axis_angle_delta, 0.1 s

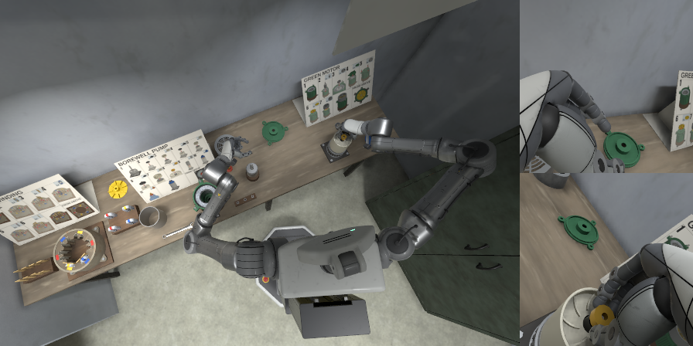R 616 -234 185, 0 -1 -100, 63 77 -1, 19, tips 15 31 134, 27 65 136, 7 67 135, -11 47 60. L 554 239 289, 19 -75 -64, -97 -25 0, 21, tips 14 -25 134, 17 -77 135, 7 -47 80, -11 -44 71. Base. Camera 97 202 1436, 28 -1 -96, -7 -100 -1

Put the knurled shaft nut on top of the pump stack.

right position: -0.3 -0.1 -0.1; rotation: 0.00 0.00 -1.00 15.5; gripper: 0.4; thumb: 0.1 2.2 -0.7; index: -0.3 -1.3 -0.5; middle: -0.1 -1.0 -0.5; ring: 0.0 0.0 0.0
left position: -0.1 -0.1 0.0; rotation: 0.18 -0.96 0.23 0.1; gripper: 2.1; thumb: 0.0 0.0 0.0; index: 0.0 0.1 0.0; middle: 0.0 0.0 0.0; ring: 0.0 0.0 0.0
base: 0.0 0.0 0.0
